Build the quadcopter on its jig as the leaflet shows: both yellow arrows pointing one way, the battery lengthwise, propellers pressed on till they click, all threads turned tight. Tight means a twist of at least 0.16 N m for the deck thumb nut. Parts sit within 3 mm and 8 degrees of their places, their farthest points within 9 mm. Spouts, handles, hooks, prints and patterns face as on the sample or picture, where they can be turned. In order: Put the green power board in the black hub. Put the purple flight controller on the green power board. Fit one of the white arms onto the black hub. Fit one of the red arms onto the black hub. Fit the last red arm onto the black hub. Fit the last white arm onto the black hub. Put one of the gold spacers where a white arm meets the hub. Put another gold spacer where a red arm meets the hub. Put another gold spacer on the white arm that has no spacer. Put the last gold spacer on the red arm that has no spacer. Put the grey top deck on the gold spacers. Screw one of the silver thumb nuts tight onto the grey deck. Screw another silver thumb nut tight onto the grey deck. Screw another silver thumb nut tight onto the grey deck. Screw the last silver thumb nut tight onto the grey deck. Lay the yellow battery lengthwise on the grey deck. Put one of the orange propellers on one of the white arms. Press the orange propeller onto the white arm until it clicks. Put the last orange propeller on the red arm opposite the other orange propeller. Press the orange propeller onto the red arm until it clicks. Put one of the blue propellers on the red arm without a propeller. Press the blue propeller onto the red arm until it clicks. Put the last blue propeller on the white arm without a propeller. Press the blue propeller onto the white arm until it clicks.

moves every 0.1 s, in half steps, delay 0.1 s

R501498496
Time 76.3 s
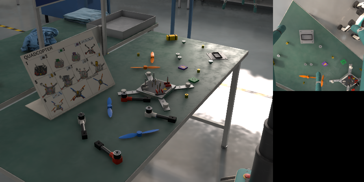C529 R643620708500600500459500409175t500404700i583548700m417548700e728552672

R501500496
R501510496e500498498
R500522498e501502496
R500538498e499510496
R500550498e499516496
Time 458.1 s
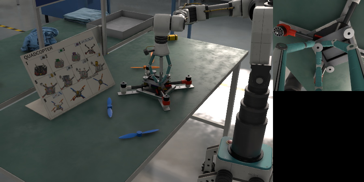C529 R526683603500600500498500600018t500483699i512507699m486509699e567624684

R502494498500448500500t500499500i501501500m499501500e498486502
R502494498500412500500t500499499i501501499m499501499
R502494498500382500500t500498500i502501500m498502500
R502496498500364500500t500497500i503501500m497504500
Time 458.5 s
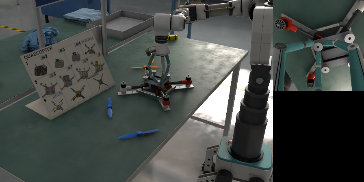C529 R526682603500600500473499596023t500481699i515509699m484508700e567622684

R502498498500356498500m498502500
R502498498500352498500i503501500m498501500e499482504
R502498498500352500500i502501500m499500500
R502498498500352500500
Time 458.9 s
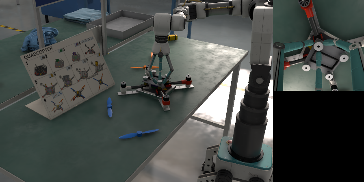C529 R526682603500600501413500549030t500478699i518510699m482512700e567619685

R502498498500352500500
R500498498500352500500e498484502
R500498498500352500500
R500498498500352500500
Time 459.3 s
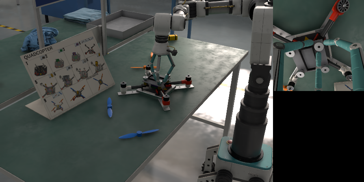C529 R526682603500600500406500467031t500478699i519511699m481511700e567617686

R502498498500352498500
R502498498502352500500
R502500498502352500500e500488500
R500500498500352500500
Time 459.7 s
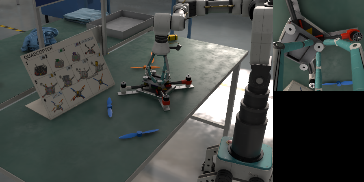C529 R526682603500600500462500408031t500478699i519511699m481511700e566615686

R500498498500352500500
R500498498500352500500
R502498498500352500500
R502498498502352500500e498490498
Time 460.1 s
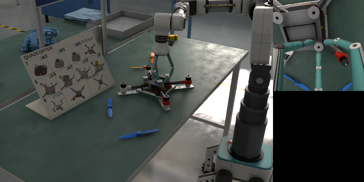C529 R526682603500600500544500410031t500478699i519511699m481511700e566614686

R502498498502352500500
R500498498500352500500
R500498498500356500500
R500502498500376500500
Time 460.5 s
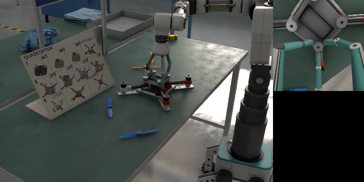C529 R526682603500600500596500473031t500478699i519511699m481511700e566612686

R502504498500402500500e500496500
R502504498500438500500
hold
R500502498
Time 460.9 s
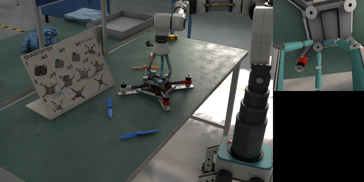C529 R526682603500600500594500533031t500478699i518511699m481511700e566612686

Ri502500501
hold
Ri503500501
R500502498500502500500t500505500i498497501m504497500
R500502498500504500500i497497501
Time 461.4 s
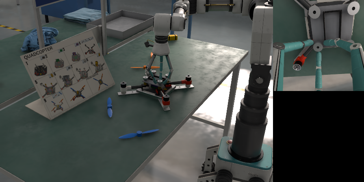C529 R526682603500600500592500538031t500478699i518511699m481511700e566612686

R500502498500518500500t500505500m504497500
R501502496500538500500t500499500i496497500m504497500
R503502496500572500500t500499500i496497500m501500500
R503502496500604500500i496498500
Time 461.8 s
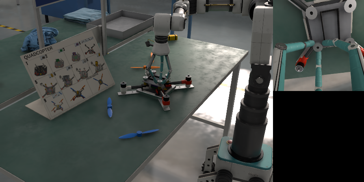C529 R526682603500600500596500527022t500481700i515508699m485509700e566612686

R500500498500630500500t500503499i497499499m504497498e500506500
R501500496500642500500t500508498i491497497m511492496
R500500498500646500500t500513496i485493494m517488493
R500500498500648502500t500509497i488495496m513491495
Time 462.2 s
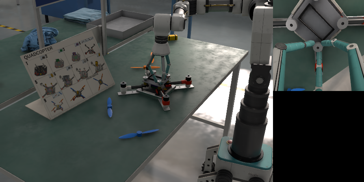C529 R526682603500600500590500457019t500483699i513506699m487510699e566613686

R500498498500648500500t500510497i487494495m514490495e500508500
R500498498502648500500t500511497i485492494m515488494
R500498498500648500500t500512496i483491493m517486493
R500498498500648500500
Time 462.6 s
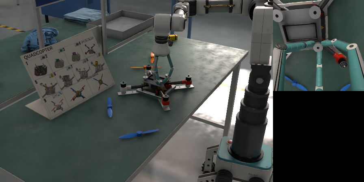C529 R526683603500600500528500404018t500484699i513506699m487511699e566614686

R502498500500650500500e502506502
R502498500500650500500
R502498500502648500500t500510497i485492494m515488494
R502498500502648500500t500511496i483491493m516486493
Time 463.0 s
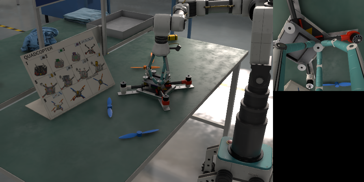C529 R526683603500600500446500416018t500484699i513506699m488511699e566616686

R502498500500648500500
R502498502500648500500
R504498503500648500500e502514500
R504498503500648500500
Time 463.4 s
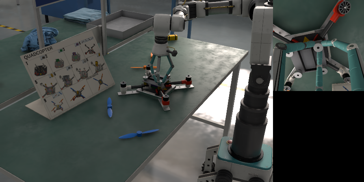C529 R526683603500600500401500484018t500484698i513506699m488511699e567618685

R504498501500648500500
R504498501500648500500
R504498501500648500500e501514496
R504498501500648500500
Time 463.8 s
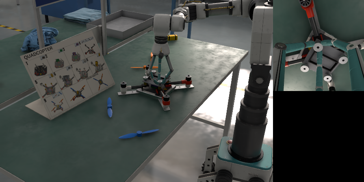C529 R526683603500600500422500563018t500483698i514505699m489510699e567621685

R504498501502636500500
R504498499500614500500
R504498499500580500500t500513496i482494493m513487493
R504498499500544500500
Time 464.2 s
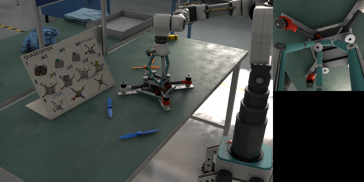C529 R526683603500600500485500599018t500483698i514505699m489510699e567623684

hold
hold
hold
R502498498500500500500
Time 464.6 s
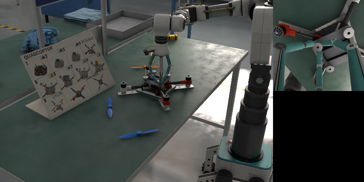C529 R526683603500600500498500600018t500483699i513505699m489510699e567624684

Rt500510497i486495495m509490496
R502498498500498500500t500503499i495498499m503496499
R502496498500492500500t500499500i501500500m499500500
R502494498500472500500t500499500i501501500m499501500
R502494498500448500500t500498500i501501500m498501500
R502494498500412500500t500498500i501501500m498502500e497482504
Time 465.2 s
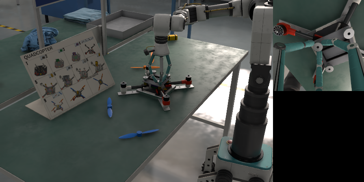C529 R526682603500600500494500600021t500481699i516506699m488510699e567624684

R502494498500384500500i501500499m498502500
R502496498500364500500t500501500i501500499
R502498498500358500500t500501500
R500498498500354500500
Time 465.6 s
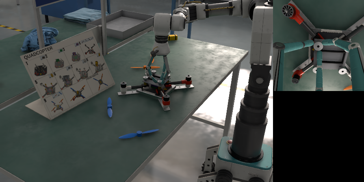C529 R526682603500600501440500580026t500480699i517507699m485512699e567621685

R500498498500354500500e497480504
R500498498500352500500
R502498498500354498500i501501500m498500500
R502498498500354498500t500499500i501502500m497500500
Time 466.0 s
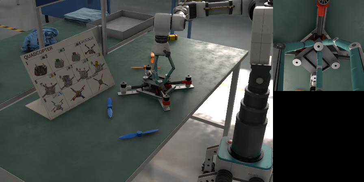C529 R526682603500600500400500510026t500480699i518507698m485512699e567618685

R502498498500354500500t500498501i501503501
R500498498500352500500m498499501e500486502
R500498498500352500500
R500498498500352500500
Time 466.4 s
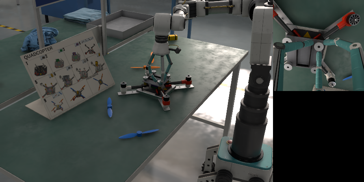C529 R526682603500600500426500433030t500478700i519510699m482512699e566617686

R502500498500354500500m499500500
R502498498502354500500
R502498498502354500500e498488498
R500498498502352500500
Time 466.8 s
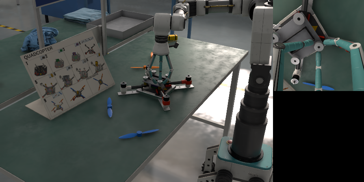C529 R526682603500600500501500400031t500478700i519511699m481511700e566615686

R500498498500352500500
R500498498500352500500
R502498498500354500500
R502498498500354500500e500490502
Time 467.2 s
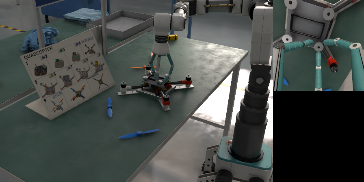C529 R526682603500600500575500434031t500478700i519511699m481511700e566613686

R502498498500354500500
R500498498500352500500
R500500498502352500500
R500500498502352500500
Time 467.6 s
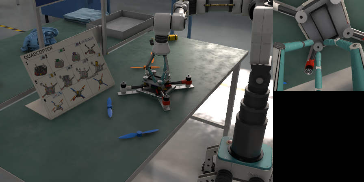C529 R526682603500600500599500511031t500478700i519511699m481511700e566612686

R502500498502358500500e500492500
R502500498500376500500
R502504498500402500500
R500504498500440500500
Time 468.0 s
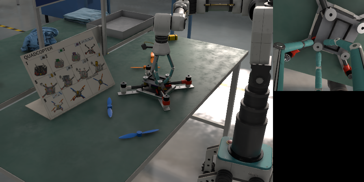C529 R526682603500600501561500580031t500478700i519511699m481511700e566611686

R500502498500470500500
hold
hold
hold
